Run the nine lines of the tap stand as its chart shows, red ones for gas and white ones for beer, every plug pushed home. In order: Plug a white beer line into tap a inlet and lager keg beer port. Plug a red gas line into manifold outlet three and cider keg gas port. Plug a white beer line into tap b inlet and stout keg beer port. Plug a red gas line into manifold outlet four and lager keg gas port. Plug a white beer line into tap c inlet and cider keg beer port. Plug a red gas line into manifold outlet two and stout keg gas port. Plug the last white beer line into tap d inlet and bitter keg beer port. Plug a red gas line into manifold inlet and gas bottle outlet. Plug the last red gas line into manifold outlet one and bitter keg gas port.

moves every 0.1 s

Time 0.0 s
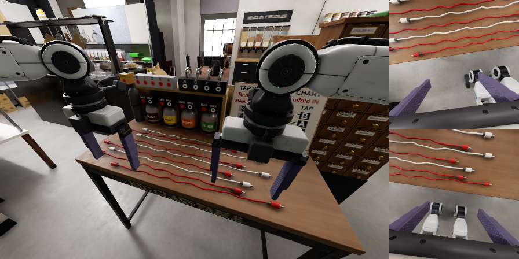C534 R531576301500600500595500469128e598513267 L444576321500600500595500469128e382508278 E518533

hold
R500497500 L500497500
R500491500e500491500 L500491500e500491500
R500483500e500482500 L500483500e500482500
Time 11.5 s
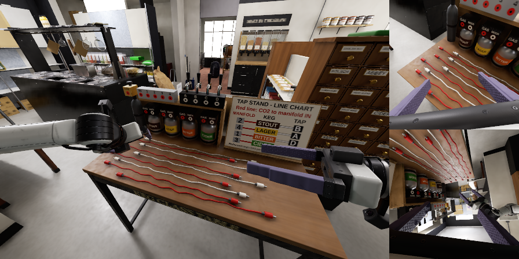C534 R543566313424533555437483424128e634550213 L438587357483570570590482539128e378539288 E518533

R541556485518488452500e502495481
R550553487515488453500e501496482
R558548489511489454500e500496485
R564541489508490456500
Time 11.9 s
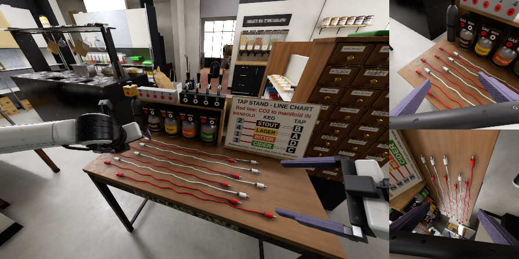C534 R566588308450567555460538417128e635549205 L438587357483570570590482539128e378539288 E518533

R568533489506491457500
R570525489503492459500
R570517488500493461500
R569510487498494463500
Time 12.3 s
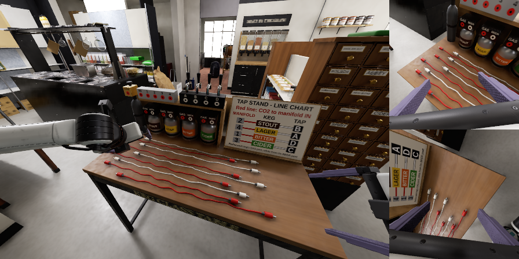C534 R596598302490584554501554416128e634546198 L438587357483570570590482539128e378539288 E518533

R566503486497496466500
R562498485497497469500
R558493485496498471500
R552490484495499474500
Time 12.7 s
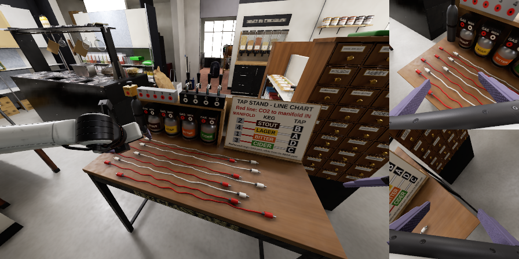C534 R623597295526583549528543414128e633544193 L438587357483570570590482539128e378539288 E518533

R546487485495500477500
R540486485495501480500
R534486486495501482500
R528487488496501485500
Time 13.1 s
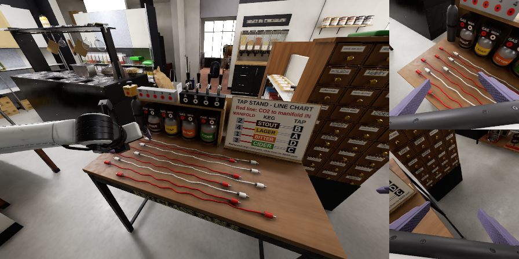C534 R640591289550575543538526411128e633543189 L438587357483570570590482539128e378539288 E518533

R522489489496501488500
R517491491497501491500
R512493494498501493500
R507496497499501496500
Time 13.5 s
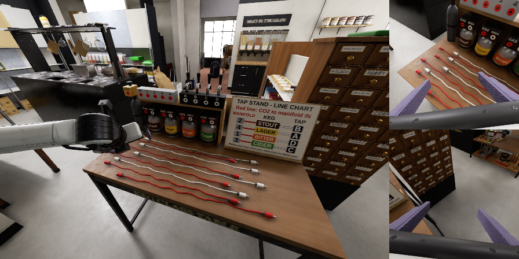C534 R647587285559570540540518410128e632543188 L438587357483570570590482539128e378539288 E518533

R502498499
hold
R500500500
hold
E499500
E486501
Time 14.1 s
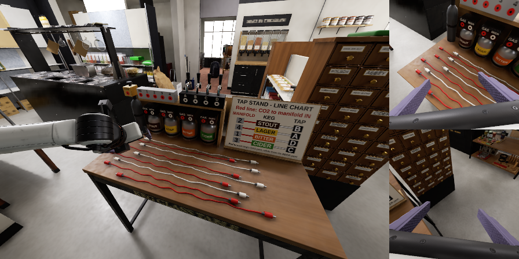C534 R647587286560570540540518410128e632543188 L438587357483570570590482540128e378539287 E518533

E462503
E438505
E431506
E446505
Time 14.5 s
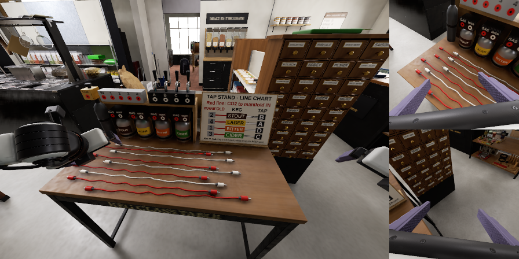C535 R630587319548570553560518422128e639542221 L410587338467570563578482560128e368539256 E504535

hold
hold
hold
hold
hold
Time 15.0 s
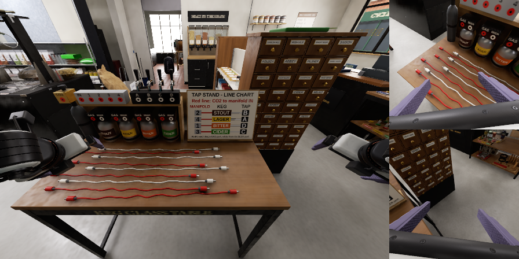C535 R623587328544570556565518426128e639542231 L402587332463570561574482565128e366539247 E500535

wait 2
B500500502
B500500505
B500500510
B500500515
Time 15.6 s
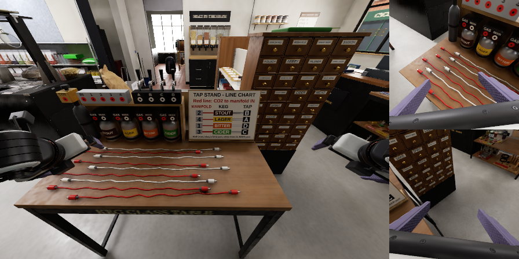C535 R623587328544570556565518426128e639542231 L402587332462570561574483565128e366539247 E500535

B500500519
B500500524
B500500529
R499500501 L499500499 B500500533
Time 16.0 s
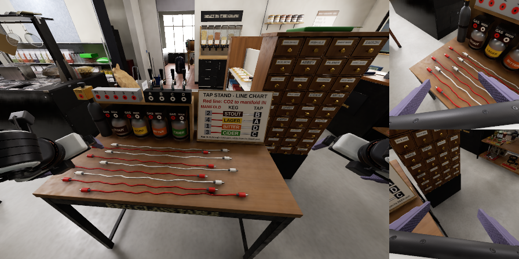C535 R623587328544570556565518426128e639542231 L402587332463570561574482565128e366539247 E500535

B500500537
B500500542
B500500546
B500500550
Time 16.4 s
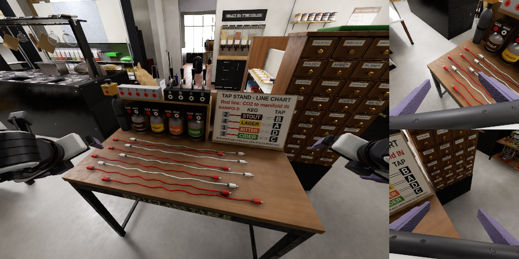C535 R623587328544570556565518426128e639542231 L402587331463570561574482565128e366539246 E500535

B500500553
L500500500500499500500 B500500557
B500500561
B500500564
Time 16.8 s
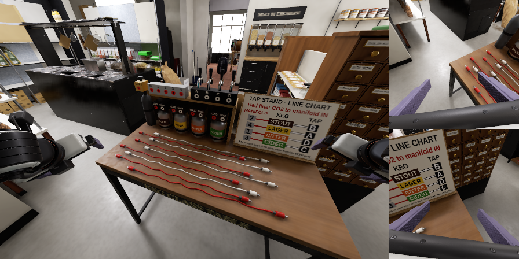C535 R623587328545570556565518426128e639542231 L402586331462570561573482566128e366539247 E500535

R499500500 L499500499 B500500567
B500500570
B500500573
B500500575
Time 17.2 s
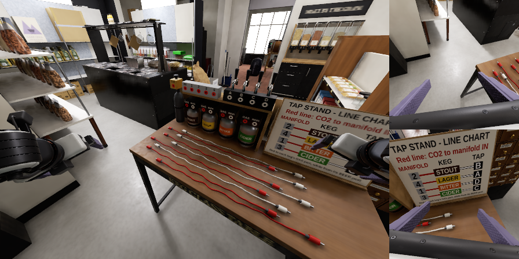C535 R623587328545570556565518426128e639542231 L402586331462570561573482566128e366539246 E500535

B500500577
B500500579
B500500581
B500500583
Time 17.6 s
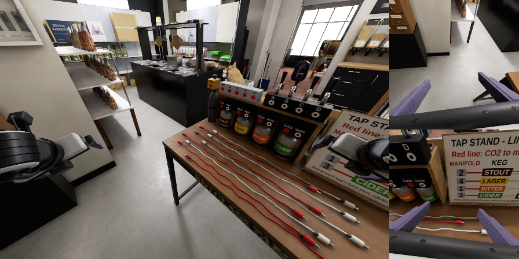C535 R623587328545570556565518426128e639542231 L402586331462570561573482566128e366539246 E500535

B500500584
B500500585
B500500586
R499500501 B500500586
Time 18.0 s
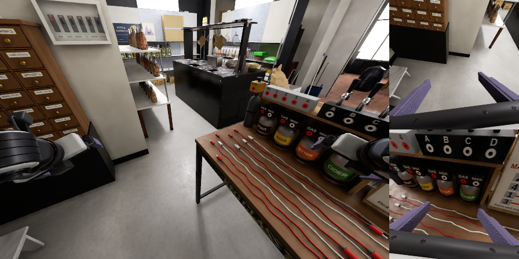C535 R623587328545570556565517426128e639542231 L402586331462570561573482566128e366539246 E500535

B500500586
R500499500 B500500587
B500500587
L499500500 B500500586
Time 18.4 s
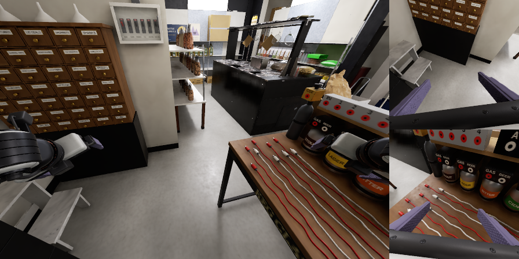C535 R622587328545570556565517426128e639543232 L402586331462570561573482566128e366539246 E500535

R500500500500499500500 B500500584
B500500583
B500500582
B500500581
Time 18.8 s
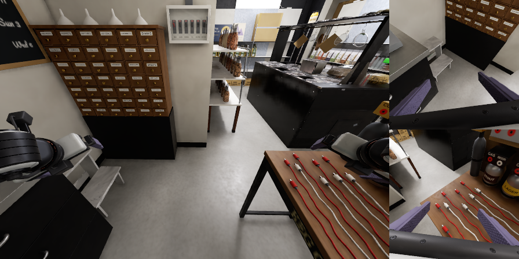C535 R622587329544570556566517427128e639542232 L402586331462570561573482566128e366539246 E500535

B500500579
B500500577
B500500574
B500500572
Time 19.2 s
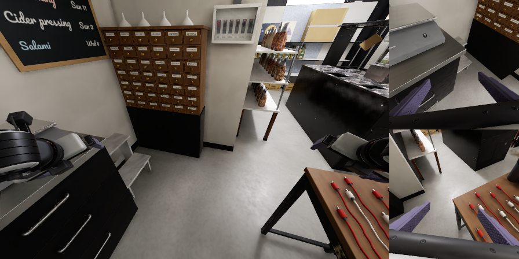C535 R622587328544570556566517427128e639542232 L402586331462570561573482566128e366539246 E500535

L501500500 B500500569
B500500566
B500500563
R501500499 B500500560
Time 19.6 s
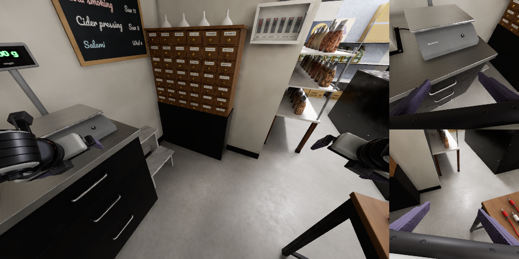C535 R622587328544570556566517427128e639542231 L402586331462570561573482566128e366539246 E500535

B500500556
B500500552
B500500549
B500500545
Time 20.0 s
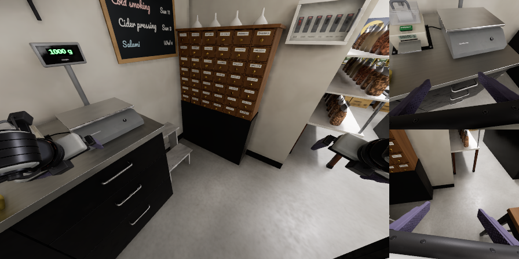C535 R623587328544570556566517427128e639542231 L402587331462570561573482566128e366539246 E500535

L500500501 B500500540
B500500536
B500500532
B500500527
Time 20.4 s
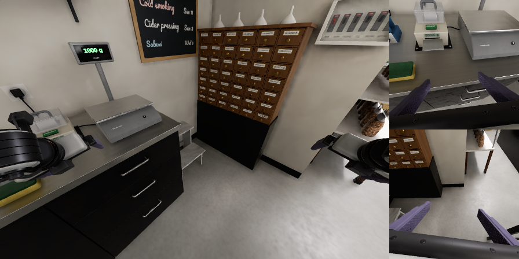C535 R623587328544570556566517427128e639542231 L402587331462570561573482566128e366539247 E500535

R500500499 L501500500 B500500522
B500500518
R501500499500501500500 B500500514
B500500509
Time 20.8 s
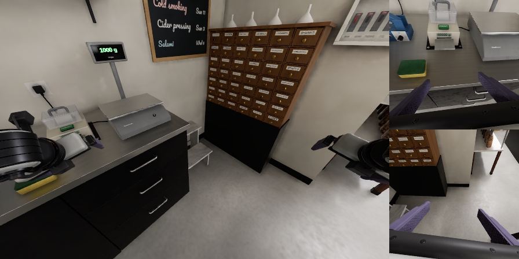C535 R623587328545570556565517426128e639542231 L402586331462570561573482566128e366539247 E500535

hold
B501500499
B502500494
B503500490
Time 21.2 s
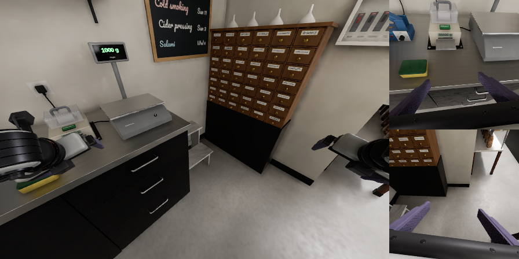C535 R623586328545570556565517426128e639542231 L402587331462570561573482566128e366539247 E500535

B504500485
B506500480
R501500500 L501500501 B508500475
L501500501500501500500 B509500471
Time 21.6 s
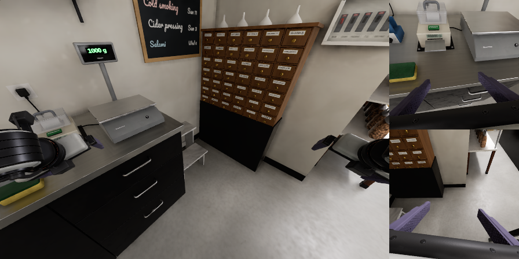C535 R623586328545570556565517426128e639542231 L402586332462570561573482566128e367538247 E500535

B510500466
R500500499 L500500500 B511499462
B513499458
B514499454
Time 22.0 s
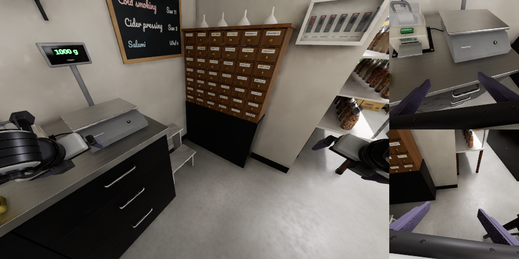C535 R623586328545570556565517426128e639542231 L402586332463570561574482565128e366539247 E500535

B515500449
L501500500 B516499445
R501500499 B517499442
B518499439
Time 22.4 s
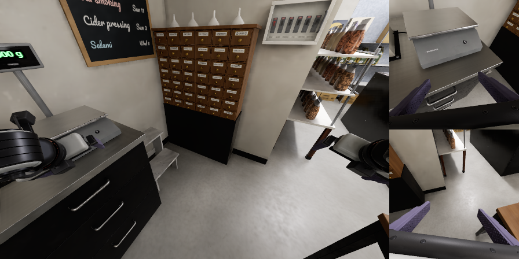C535 R623586328545570556565517426128e639542230 L403587332463570561574482565128e367539247 E500535

B519499436
B521499432
L500500501 B521499429
B522498427
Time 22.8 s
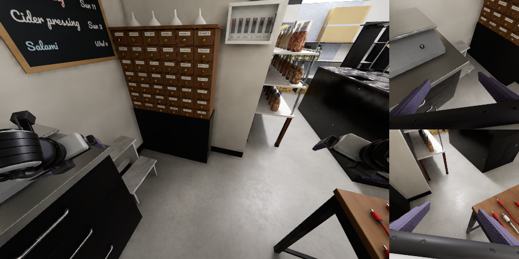C535 R623586327545570556565517426128e640542228 L403587332463570561574482565128e368539252 E500535

B523498425
B523498422
B524498420
B524498418
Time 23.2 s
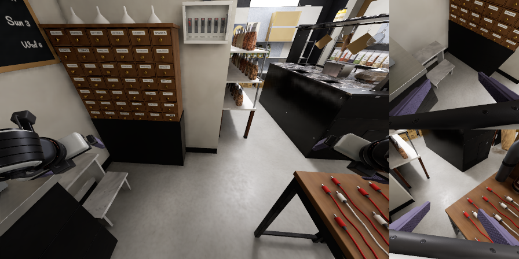C535 R623586327545570556565517426128e639542230 L403587332463570561574482565128e367538247 E500535

L501500500 B525499417
B525498416
B525498415
R501501500 B526498414
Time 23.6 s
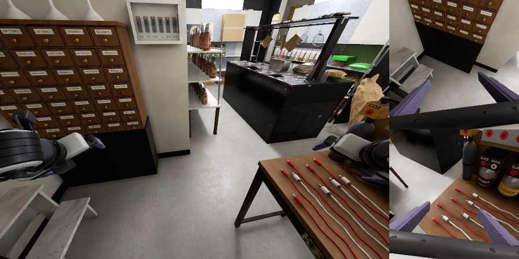C535 R623586327545570556565517426128e639542230 L403587332463570561574482565128e367538247 E500535

B526498413
B526498413
B526498414
B526498414
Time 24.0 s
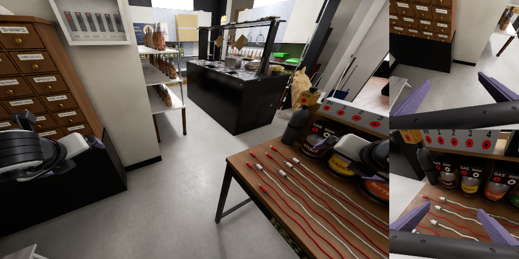C535 R623587327545570556565517426128e639542230 L403587332463570561574483565128e367538248 E500535

B525498415
B525498416
B525498417
B524498418
